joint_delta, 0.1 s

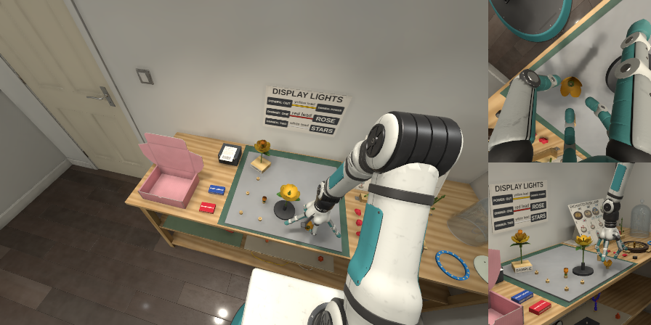R joints 0 39 124 1 17 0, 471 2 84, 0 0 -100, 100 -2 0, 58, tips 0 -37 146, 111 -36 131, 22 30 147, -21 30 147, -110 -36 131. Torso joints 793. Base. Camera 19 206 937, 64 16 -75, 24 -97 0

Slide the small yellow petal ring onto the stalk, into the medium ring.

R499505497499498499499t500500500i503499497m500500500r500500499l498499497 B500500500
